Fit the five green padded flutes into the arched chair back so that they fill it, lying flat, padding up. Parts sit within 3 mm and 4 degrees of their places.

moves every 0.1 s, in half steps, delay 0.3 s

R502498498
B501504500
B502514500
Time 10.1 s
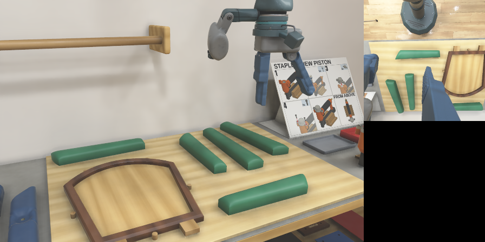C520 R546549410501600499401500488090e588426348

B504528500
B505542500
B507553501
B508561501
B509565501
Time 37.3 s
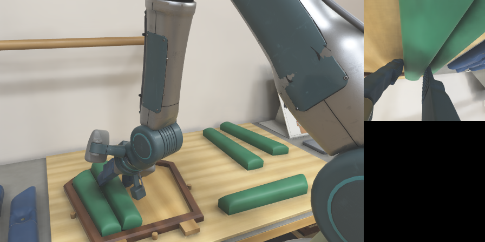C520 R452600415443564551419465454047e508467363

hold
R502498499500500500510
R502498499500500500506
hold
hold
hold
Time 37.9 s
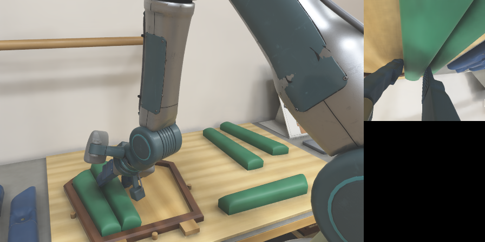C520 R452600414443564551419465454047e507467363

hold
R504496498499500503500
R504492498496500509500
R502490499495500512500
R495492496495500512500
R491494494497500507500
R491496494
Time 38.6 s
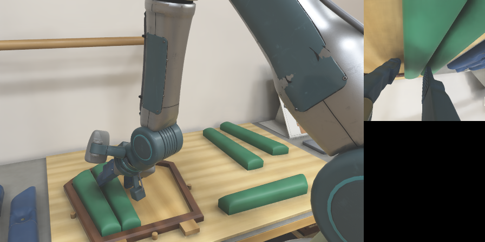C520 R452600414441563550420462454053e508467364

R495496496
hold
hold
R504496500
hold
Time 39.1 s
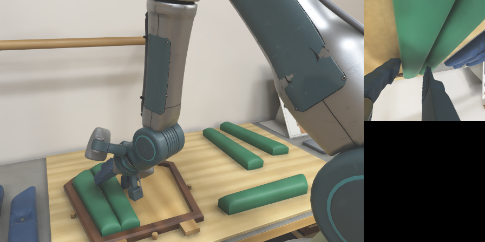C520 R450599414438562549421457455054e508467364

hold
hold
R502486499499506503500
R503474501498512504500
R504458507496522508500
R511452515494530509500
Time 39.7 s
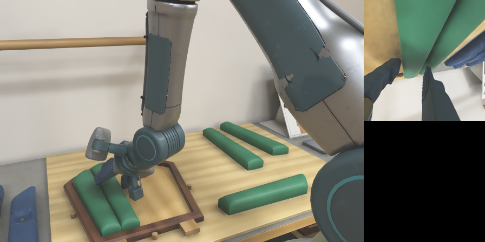C520 R450599414438562549422457455053e508467364

R521448527494538512500
R531450537494542514503
R540456545493546513500
R547462550493546512500
R552468551494548513500
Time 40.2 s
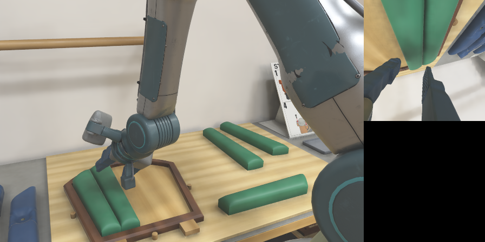C520 R452590417445560558417450473053e511462357

R555472553495548513500
R559478553494548513500
R563482555493548514500
R565484556492550514500
R567488554493550513500
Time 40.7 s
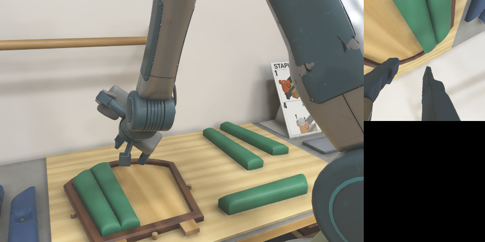C520 R463581430465559573420440510056e516458354

R568490553494548513500
R571494554493548514500
R571494553494548514500
R571496552493548513500
R573498549494546513500
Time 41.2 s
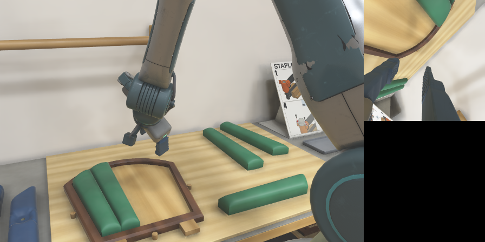C520 R479578443489561578439434544056e519457356

R573500549495546513500
R574502547494546514500
R573502548495546515500
R575502545496546515500
R575504544495546516500
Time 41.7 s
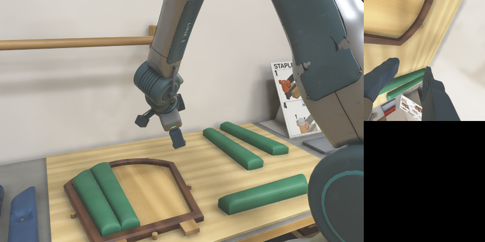C520 R496578457513566574470431566056e521459362

R576504543494548518500
R574508543494548516500
R574510540495548517500
R576512538494548517500
R578512537494548519500
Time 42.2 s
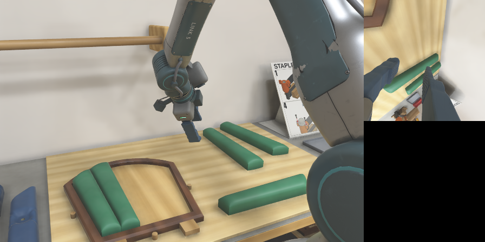C520 R514580469530573561509434574056e525463371

R578516538495550519500
R578524536493552520500
R575530532492552521500
R564536524492548520500
R550536515493540517500
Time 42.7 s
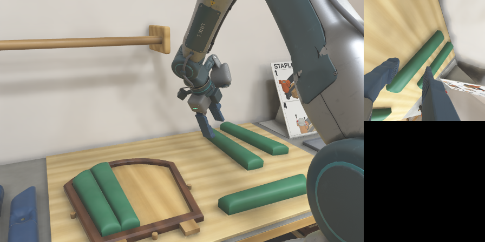C520 R533584479540581542549442565056e531470382

R534534506496530511500
R519528499498520508500
R509516498499510504500
hold
R500496498500500500500
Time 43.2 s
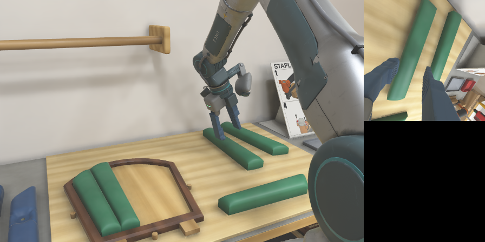C520 R547593484539590520578456544056e538481394

hold
hold
R500512498
R501528496
R501540496
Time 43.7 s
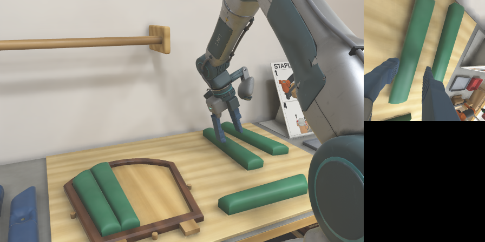C520 R548595484538591518581458541056e539482395

R498538498
R497530497
R497520495
R499508496
hold
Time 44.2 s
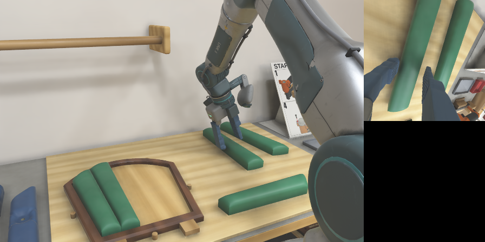C520 R548602484538591518581458541056e538486398

hold
R500498498500500500483
hold
hold
hold
hold
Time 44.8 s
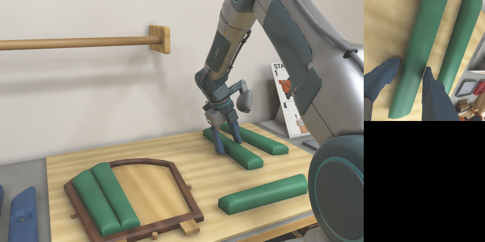C520 R548605484538591518581458541056e538487399

hold
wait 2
R500480498502496500500
R498462498504490501500
R493438496508478500500
R486430490510466500500
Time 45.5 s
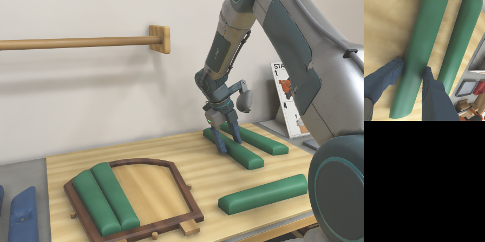C520 R548605484539591518581458541048e538487399

R474434482511454499500
R463450474508446496500
R451470467507440494500
R449482461505438496500
R444490455504438495500
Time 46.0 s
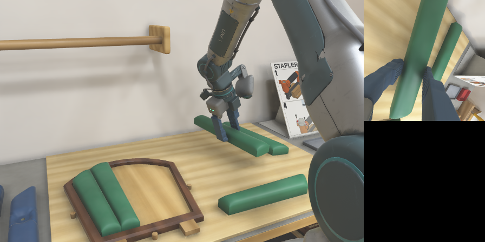C520 R544592482531589534567454558048e539475389

R442494454503440497500
R439498450502440496500
R439498448502438496500
R438498446502438496500
R438498447501440497500
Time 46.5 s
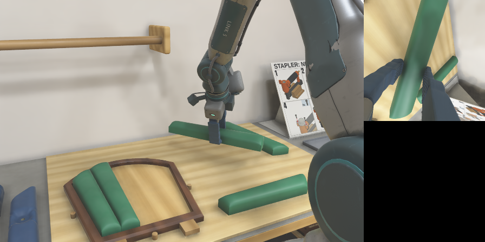C520 R530588472513586550527449582048e539464377

R451498455502452499500
R464500467502466500500
R474502474500474500500
R475502474500474500500
R470498470500470498500
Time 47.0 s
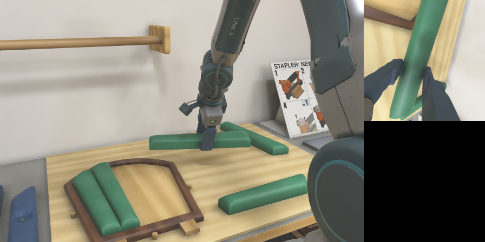C520 R516588460490585552484447584048e539459370

R456496458500458498500
R442496447500446496500
R436494442498438496500
R436494440498438498500
R437492442499438497500
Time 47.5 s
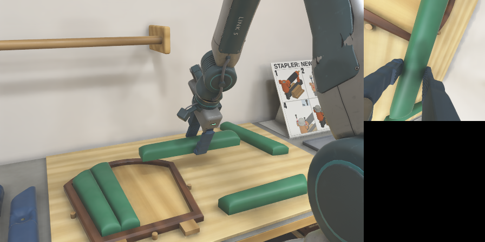C520 R507588453477585548460447575048e539457367

R436490443501438498500
R437490445499436497500
R437492444500436497500
R440492447500438497500
R439492447500438497500
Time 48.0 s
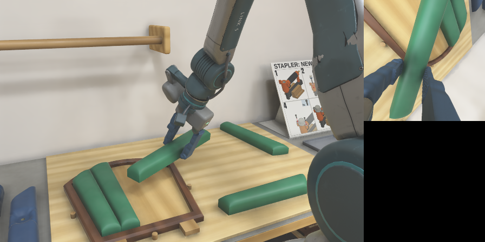C520 R490586439459586530426449544048e537456364

R440496448501438497500
R441504449498438496500
R444514452499438496500
R448526455497440497500
R457544463496450497500
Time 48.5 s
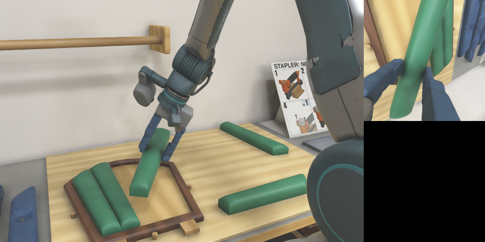C520 R475585426452588505412452498048e533457364

R470552472494464498500
R485548485494478500500
R497532496496490499500
R502514500
R502502498
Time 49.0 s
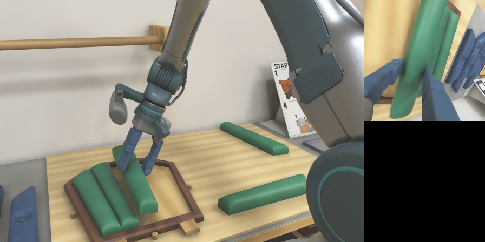C520 R464595417458589482419454463048e523465372

R502498498502500500500
hold
hold
hold
R501498496
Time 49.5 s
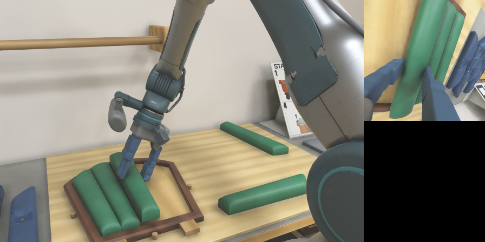C520 R464599417458589480420454462048e521469376

R499502494
R499506494
R499508496
R500508498
R500508500
R500508498500500500500
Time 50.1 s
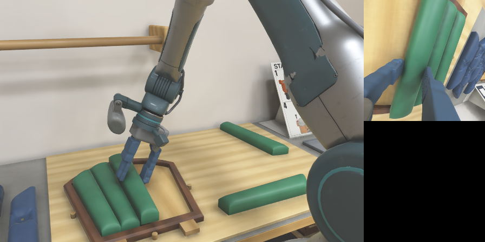C520 R463600416458589480420454461048e521469376

R500506498
R499504496
R499502496
hold
R501500496
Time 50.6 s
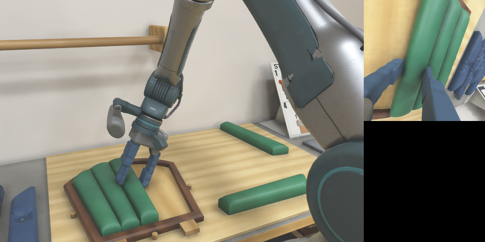C520 R463603416459589480420454462048e519471377

hold
hold
R501498496498498500510
R501498496498498500505
hold
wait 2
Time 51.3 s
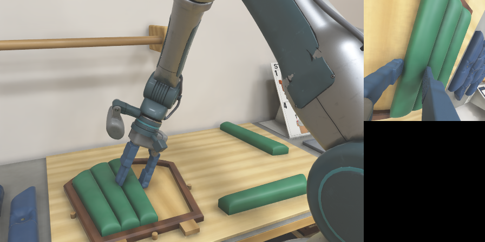C520 R463603416459589481420454461048e519471377

hold
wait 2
R500484500502508502500
R500468502501518504500
R505450509503530505500
R508442519505540507500
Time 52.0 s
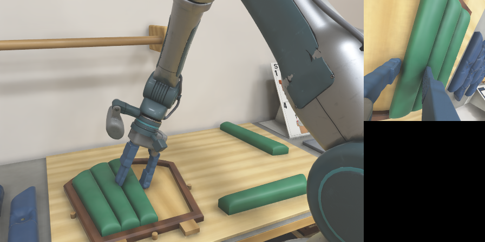C520 R462603416459589480420454461053e519471378

R518440535505552508500
R529444550506558510503
R544454563507560509500
R553466570506562507500
R565476574504562505500
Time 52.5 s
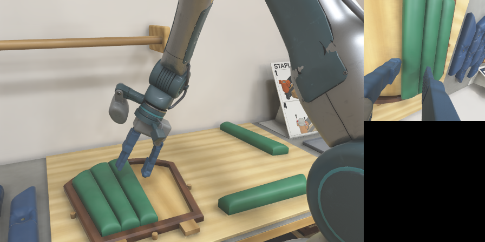C520 R463593420451587495414451483053e525463370

R570482577504562504500
R577486581505562504500
R583490582505562503500
R587494582506562503500
R590496583503562502500
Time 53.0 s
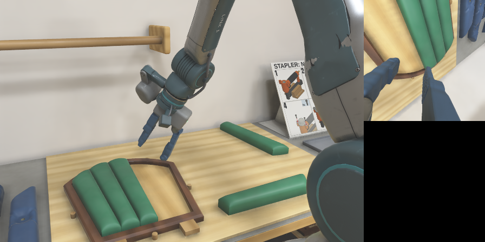C520 R477585438452584525420446526056e533458365

R592496584503562502500
R595496584504562502500
R597498582502562501500
R597498579502562502500
R598496578500562502500
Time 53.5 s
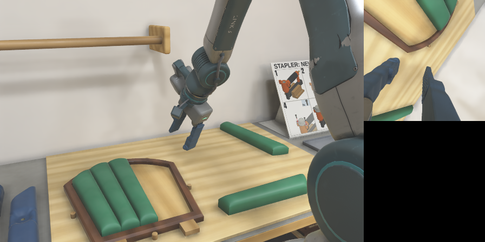C520 R498584459469582549446443562056e537458368

R599496577498562502500
R600496577496560502500
R601496574496560503500
R603498571497562503500
R602500568495562504500
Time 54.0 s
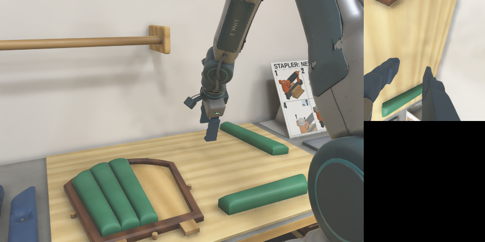C520 R522585478496582558486442581056e540463376

R600504564494562506500
R598506559494562506500
R593512553494560508500
R586518546493558507500
R570526534492550506500
